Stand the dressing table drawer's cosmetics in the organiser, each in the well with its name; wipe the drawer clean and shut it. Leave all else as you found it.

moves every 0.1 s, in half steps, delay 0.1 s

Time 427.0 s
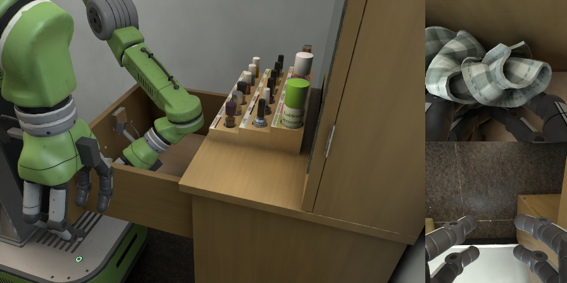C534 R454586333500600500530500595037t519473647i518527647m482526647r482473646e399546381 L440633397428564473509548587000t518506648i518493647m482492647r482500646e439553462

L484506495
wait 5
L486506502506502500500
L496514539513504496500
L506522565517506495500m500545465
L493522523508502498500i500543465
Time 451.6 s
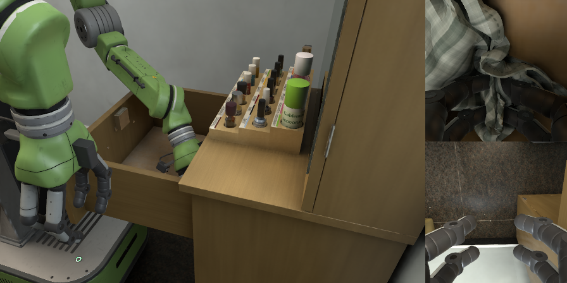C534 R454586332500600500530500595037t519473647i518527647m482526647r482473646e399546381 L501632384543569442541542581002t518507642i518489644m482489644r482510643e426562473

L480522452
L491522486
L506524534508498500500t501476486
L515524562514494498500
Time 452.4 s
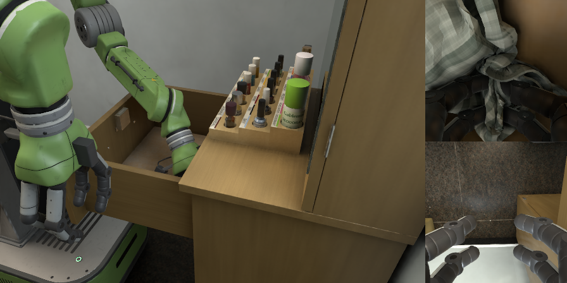C534 R454586333500600500530500595037t519473647i518527647m482526647r482473646e399546381 L500632378542567439541546579002t518507643i518490644m482489644r482510643e427562471

L499524517514496498500
L508522546530490495500
L515522575541486491500
L521522594544484488500
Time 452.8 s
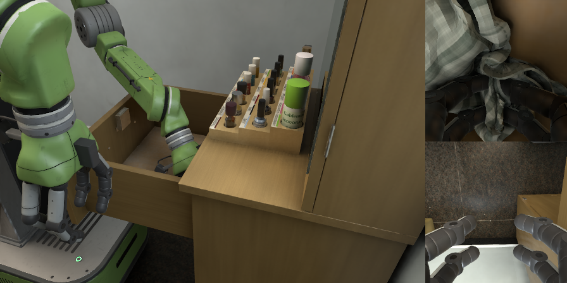C534 R454586332500600500530500595037t519473647i518527647m482526647r482473646e399546381 L501632382545572448540536584002t518507643i518489644m482489644r482510643e427561471

L526522603543484489500
R501498504 L526524603539486490500
L526524603533488492500
L526524601531490492500i500540473
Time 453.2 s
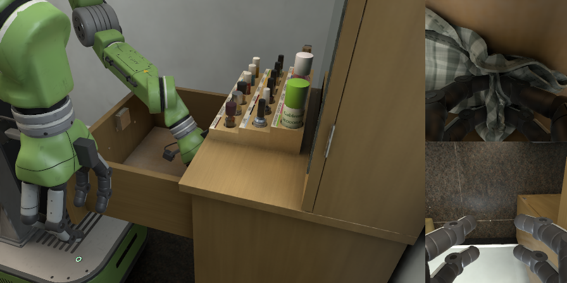C534 R454586333500600500530500595037t519473647i518527647m482526647r482473646e399546381 L507632401555579472533510594002t518507643i518489644m482490644r482511643e425562474

L526522603529490493500
L526522603529490493500r500464476
L526522603531488492500t500476485
L524520602536488489500
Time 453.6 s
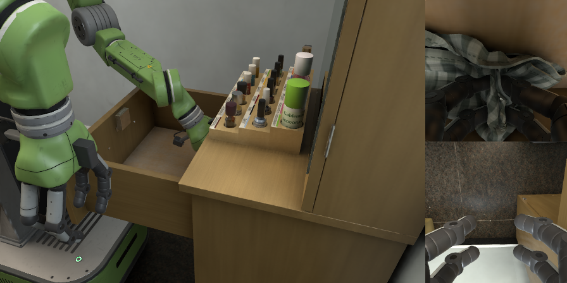C534 R454586333500600500530500595037t519473647i518527647m482526647r482473646e399546381 L513632420560579490527492596002t518508643i518490644m482491643r482511644e423563478

L524520602542486487500
L522520598544484486500
L521520586540484487500r500463475
L515518569534488489500t500474484
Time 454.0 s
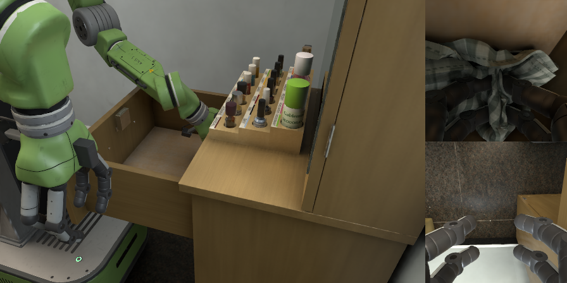C534 R454586333500600500530500595037t519473647i518527647m482526647r482473646e399546381 L518632438567573516516465592002t518509644i518491643m482492643r482512644e423563479

L508516546521494493500i500537475
Lm500534477
L497516516
hold
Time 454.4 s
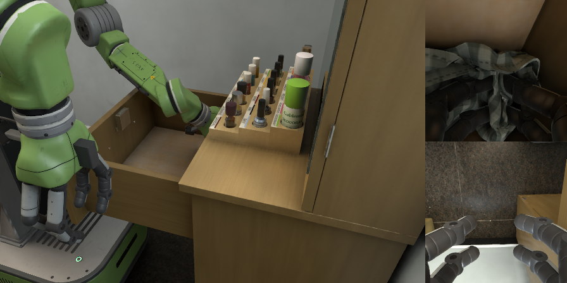C534 R454586333500600500530500595037t519473647i518527647m482526647r482473646e399546381 L520633444569568526511455588002t519510644i518492643m482492643r482512644e425563478

L495516506
L488520468495502504500
L483522438489504506500
L497522484497500503500
L514520552510496497500
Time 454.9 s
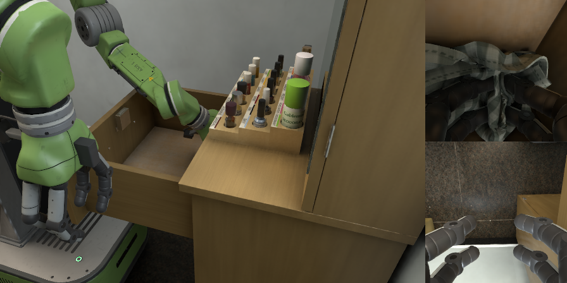C534 R454586333500600500530500595037t519473647i518527647m482526647r482473646e399546381 L519633438568569523513458590002t519512645i518495643m482492643r482512644e426562475

L517522566
L506520532
L486520477495502504500
L476520445489504506500
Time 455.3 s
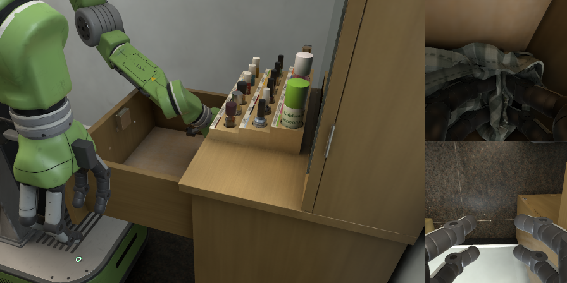C534 R454586332500600500530500595037t519473647i518527647m482526647r482473646e399546381 L521633443569568526511455589002t519512645i518494643m482492643r482512644e426562476

L491520486497502503500
L512520551510498497500
L514520565511496496500
L502520541507496502500
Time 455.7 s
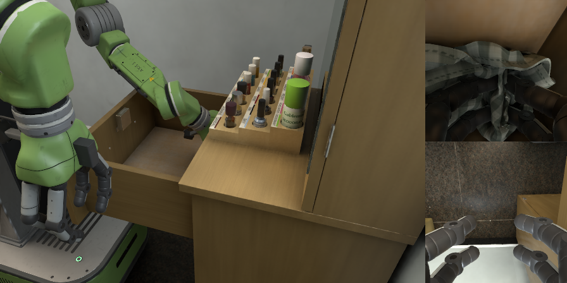C534 R454586333500600500530500595037t519473647i518527647m482526647r482473646e399546381 L520633440569568525512456589002t519512645i518495643m482492643r482512644e426562475

L474520529507494515500
L445520530508494531500
L424520518501494542500
L421520496489498543500
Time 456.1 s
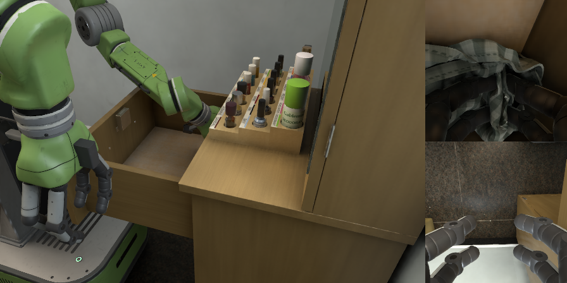C534 R454586333500600500530500595037t519473647i518527647m482526647r482473646e399546381 L517633445561573529513454588002t519512645i518495643m482492643r482512644e425562477

L435518462472502538500
L450518434460506533500
L458518419460506527500
L458520413467506523500m500535476
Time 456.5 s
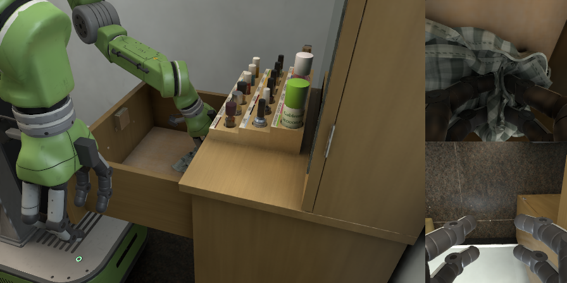C534 R454586333500600500530500595037t519473647i518527647m482526647r482473646e399546381 L504634438541590515524474593002t518512645i518494643m482491643r482512644e423562480

L455522411473504521500
L454524414475504520500
L454524414476504518500
L452524414474504519500r500464476
